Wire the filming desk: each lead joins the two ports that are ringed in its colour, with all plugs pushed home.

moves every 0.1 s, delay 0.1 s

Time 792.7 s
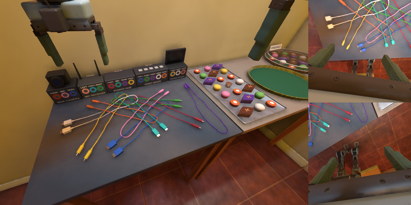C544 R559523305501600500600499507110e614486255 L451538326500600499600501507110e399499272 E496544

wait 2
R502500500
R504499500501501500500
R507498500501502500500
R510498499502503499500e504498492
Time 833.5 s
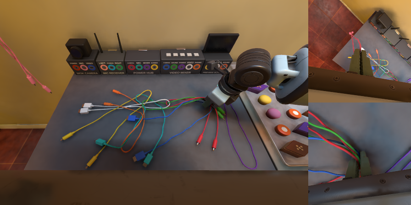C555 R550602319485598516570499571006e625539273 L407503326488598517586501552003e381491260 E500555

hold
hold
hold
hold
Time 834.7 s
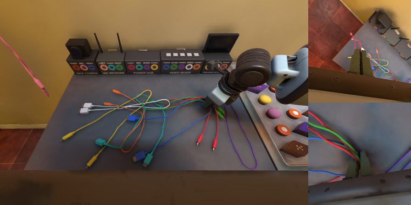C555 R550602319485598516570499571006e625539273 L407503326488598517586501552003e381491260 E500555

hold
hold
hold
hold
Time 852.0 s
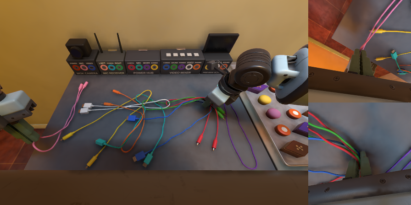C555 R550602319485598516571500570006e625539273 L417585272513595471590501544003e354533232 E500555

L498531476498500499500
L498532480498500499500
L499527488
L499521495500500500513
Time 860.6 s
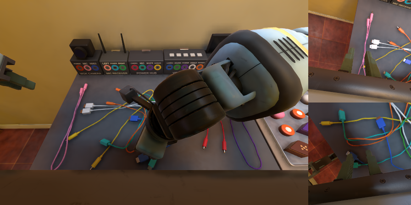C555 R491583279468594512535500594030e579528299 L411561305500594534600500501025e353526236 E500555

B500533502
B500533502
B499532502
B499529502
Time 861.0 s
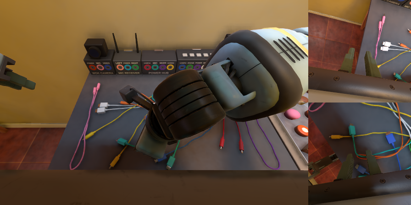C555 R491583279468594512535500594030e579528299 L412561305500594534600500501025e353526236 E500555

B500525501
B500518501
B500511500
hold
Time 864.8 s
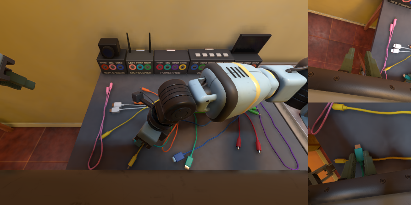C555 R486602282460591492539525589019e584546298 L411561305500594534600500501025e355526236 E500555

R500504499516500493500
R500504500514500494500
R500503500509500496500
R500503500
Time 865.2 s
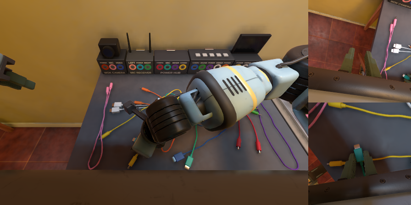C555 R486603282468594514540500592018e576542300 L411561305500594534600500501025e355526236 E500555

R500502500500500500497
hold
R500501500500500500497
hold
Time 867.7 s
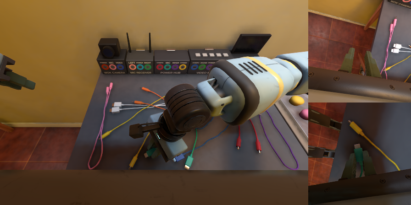C555 R498602273471594482448500586017e589538297 L411561305500594534600500501025e355526236 E500555

R503508498500498500500
hold
R500500500500500500497
hold
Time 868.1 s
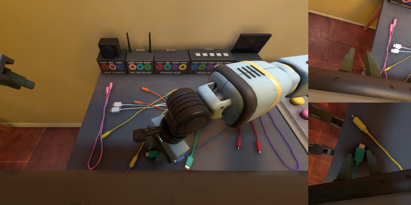C555 R499603272471594482447500585029e589539297 L411561305500594534600500501025e355526236 E500555

hold
R500499500
R502492501
R505485503
R506481504
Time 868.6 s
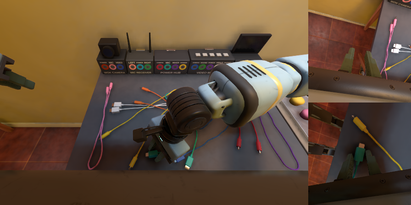C555 R499601273471594482447500585029e591537296 L411561305500594534600500501025e355526236 E500555

R506482503
R504489502
hold
R500500500
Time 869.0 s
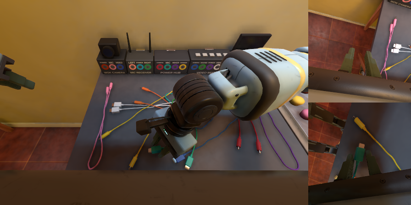C555 R501595274471594482447500585029e593534295 L411561305500594534600500501025e355526236 E500555

hold
R500501500
R500505499500503500500
R500510499500506500500
R501514498500509500500
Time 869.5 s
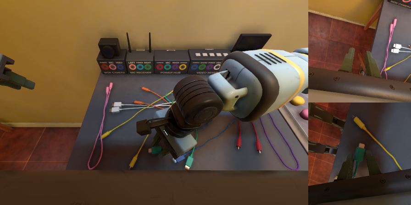C555 R501597273470594483450500587029e593535295 L411561305500594534600500501025e355526236 E500555

R501515498500511500500
R501513498500509500500
R501509499500506500519
R500505500
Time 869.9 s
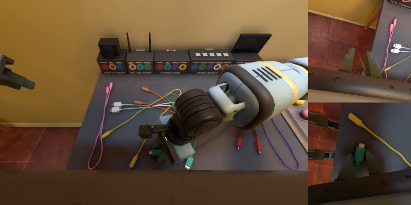C555 R502603273468594487462500592037e594539295 L411561305500594534600500501025e355526236 E500555

R500502500
hold
R500499500
R502495501e502493499
R504490502
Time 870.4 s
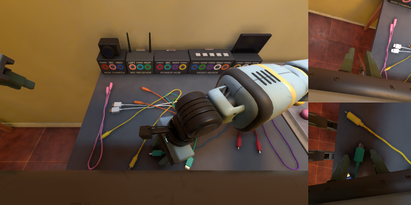C555 R502603273468594487462500593048e594538295 L411561305500594534600500501025e355526236 E500555

R506483502
R507479502
R507480502
R505486501
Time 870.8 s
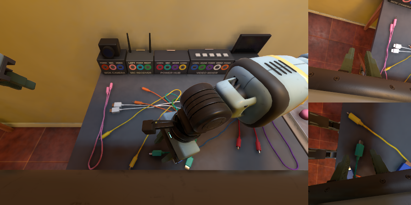C555 R504596274468594487463500593048e598534293 L411561305500594534600500501025e355526236 E500555

R502493501
hold
hold
R500500500
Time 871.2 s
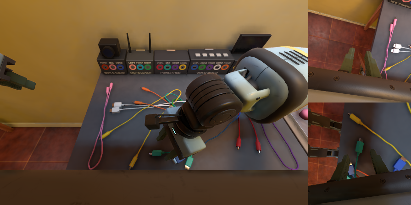C555 R505593274468594487462500593048e598533293 L411561305500594534600500501025e355526236 E500555

R500499500
R502493501
R502487502500500500476
R497481502500498500500
R490479502500494500500e489486504
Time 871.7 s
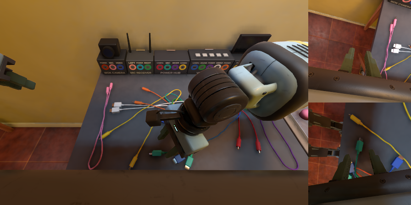C555 R505588275468594487462500592028e599530293 L411561305500594534600500501025e355526236 E500555

R481484501500486500500e477488509
R474492499500478500500
R469498497500472500500
R468504496500469500500
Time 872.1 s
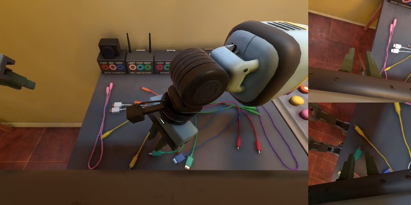C555 R495584275474594478436500577024e586528298 L411561305500594534600500501025e355526236 E500555

R472509494501470500500
R478514493501475500500
R486516494500484500500
R493515495500492500500
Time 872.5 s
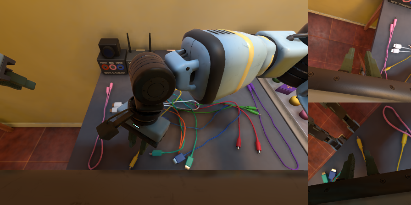C555 R485589272484594470413500549024e570534301 L411561305500594534600500501025e355526236 E500555

R497509497e497502501
hold
hold
R500500500500500500500
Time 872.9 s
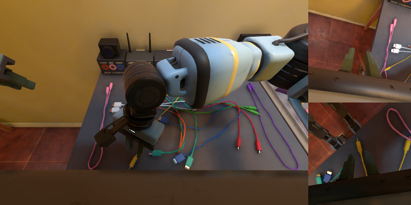C555 R485591271484594470412500547024e569534301 L411561305500594534600500501025e355526236 E500555

R500501500
R499507498500499500500
R498515495
R496523492500498500500
R495527490500498500500
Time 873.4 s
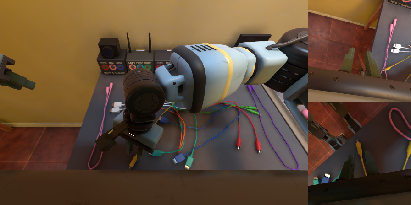C555 R484597269485594470411500545024e567538302 L411561305500594534600500501025e355526236 E500555

R496523492
R498515495
R499507498
hold
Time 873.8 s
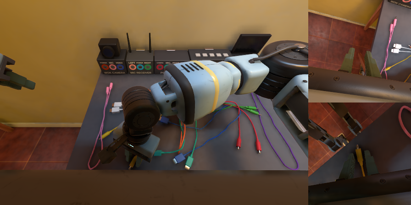C555 R483604267485594470410500544024e565542301 L411561305500594534600500501025e355526236 E500555

R500500500
R500500500500500500476
hold
hold
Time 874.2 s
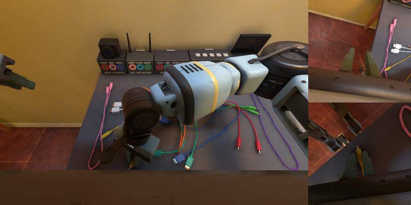C555 R483604267485594470410500544011e565542302 L411561305500594534600500501025e355526236 E500555

hold
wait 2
R500492500e500494500
R500483500e503487501
R501470501500502500500e503480500
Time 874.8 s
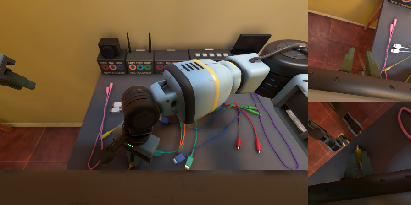C555 R483599267485594470411500545011e565540302 L411561305500594534600500501025e355526236 E500555

R502460503500506500500e509476500
R506455512500515500500e519474498
R511459520499523500500e527475495
R515469530499529500500e535480493
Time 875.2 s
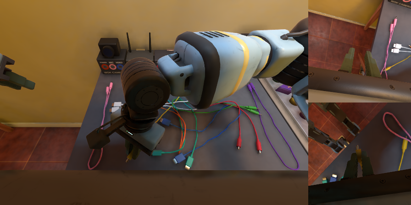C555 R485583272479594474422500562011e573529301 L411561305500594534600500501025e355526236 E500555

R518482536500533500500e537486491
R520493538500535500500e537492490
R521497540500535501500e534492488
R522501540500535500500e531494489
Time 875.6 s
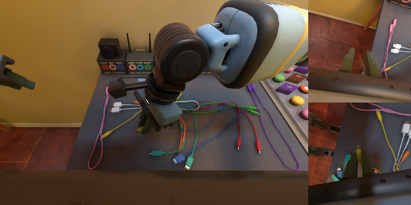C555 R493578287468594487462500592011e588524296 L411561305500594534600500501025e355526236 E500555

R522499541500535500500e526492489
R522502539500535500500
R522499540500536500500
R523501540500536500500
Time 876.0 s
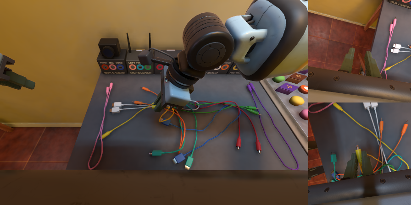C555 R504578307466594507520500598011e598522292 L411561305500594534600500501025e355526236 E500555

R524500541500535500500
R524500540500535500500e509495494
R524500540500536500500e504493496
R524500539500535500500e500493498
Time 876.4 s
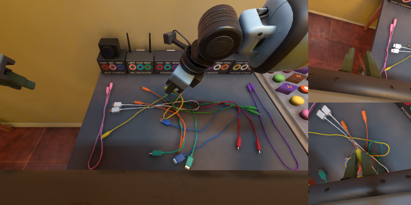C555 R513578322472594522562500578011e602521289 L411561305500594534600500501025e355526236 E500555

R525500539500535500500
R525501539501536500500
R524503538500535499500
R523509540500533499500
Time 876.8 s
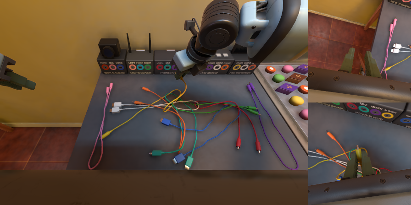C555 R524579339487594533593500537011e601520290 L411562305500594534600500501025e355526236 E500555

R522517541500531500500e487505508
R517526537500523500500
R511530531501514500500
R506527521501507500500
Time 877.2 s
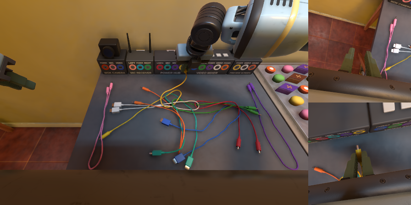C555 R532590356500594535600499501011e595524294 L411562305500594534600500501025e355526236 E500555

R502519512
R500509505
R500503501
R500500500500500500500
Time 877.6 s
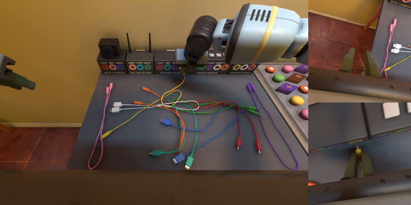C555 R532594358500593535600499500011e593528295 L411561305500594534600500501025e355526236 E500555

hold
R499500501
R499500502
R499500504
R499500505
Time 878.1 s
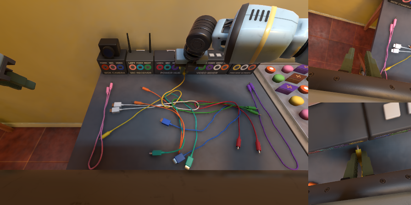C555 R532594359501594535600499500011e593528295 L411561305500594534600500501025e355526236 E500555

R499500506
R499500508
R500500510
R500500512502500500500
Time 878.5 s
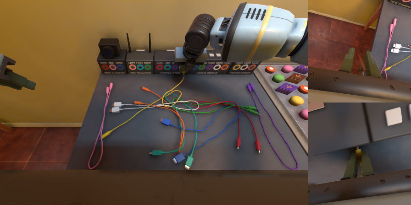C555 R531594362501594534600499500011e591529296 L411561305500594534600500501025e355526237 E500555

R500500513503499500500
R500500513503499500500
R500500513503500500500e496497501
R500500514
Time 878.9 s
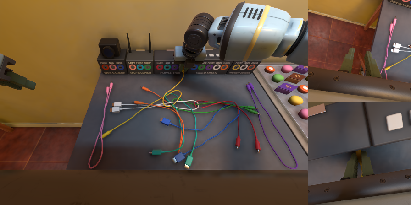C555 R531594363501594534600499500011e589529297 L411561305500594534600500501025e355526237 E500555

hold
hold
R500500507503500501500
R500500502502500501510
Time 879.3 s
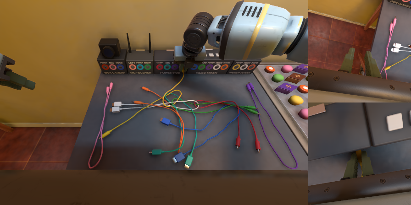C555 R532594363501594534600499500011e589528297 L411561305500594534600500501025e355526237 E500555

R500500501501500501508
hold
R500500499501500500500
R500498498
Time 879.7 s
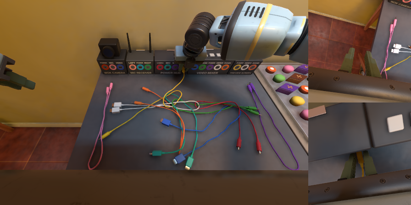C555 R532594363501594535600499500019e590528296 L411561305500594534600500501025e355526236 E500555

R499492497
R497484493500499500505
R490477483500495500500
R482476475500490500500
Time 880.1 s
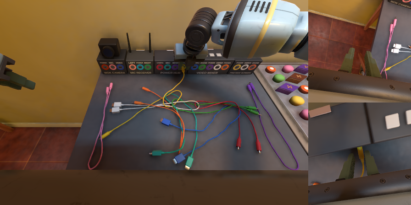C555 R530588359500594535600499503024e592525295 L411561305500594534600500501025e355526236 E500555

R473483470500479500500e503490498
R466493468500469500500e501495499
R464499468499465500500e499500501
R464500469499464500500e497504502
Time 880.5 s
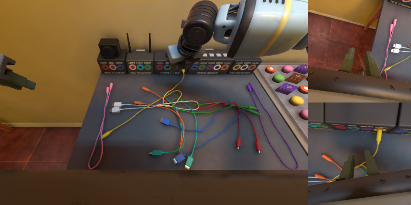C555 R516583346486594532591499542024e593522294 L411562305500594534600500501025e355526236 E500555

R464500469500463500500e495505503
R464500468500463500500e492505504
R465500468500463500500e489505505
R466502469500464500500e486506506
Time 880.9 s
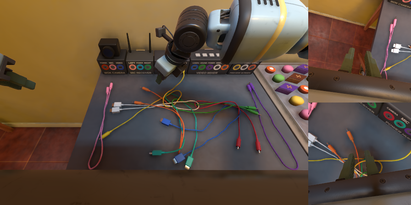C555 R499583330471594518550499587024e589524296 L411562305500594534600500501025e355526236 E500555

R467508472499467500500e480510508
R469514476499473500500e479512508
R477517486500483500500
R487518494500492500500
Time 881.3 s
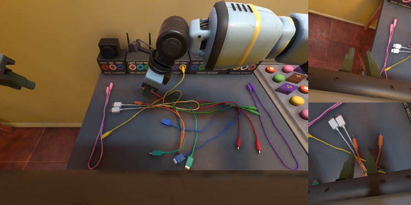C555 R489588322467594507519500598024e581529299 L411561305500594534600500501025e355526236 E500555

R495510499
R499504500
hold
hold
R497506500500503499497
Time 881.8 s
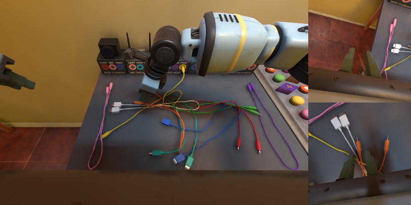C555 R487591322467594506517500599024e579530299 L411561305500594534600500501025e355526236 E500555

R493513500500507498500
R490520500499509497500
R490523500499510496500
R492520501500507497500
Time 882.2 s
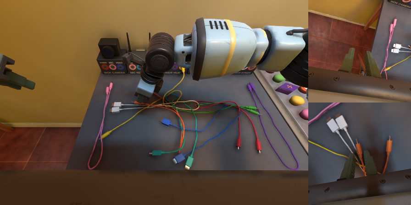C555 R484599322472596509529500596021e573533301 L411561305500594534600500501025e355526236 E500555

R495514502
R499508506
R502504509
R503504509
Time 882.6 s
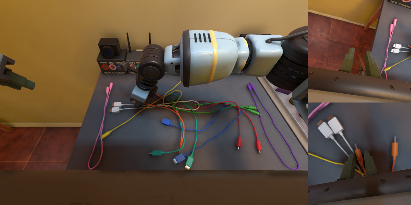C555 R482603323473596510531499595021e571535301 L411561305500594534600500501025e355526236 E500555

R503505507
R502504503
hold
R501504502500501500478
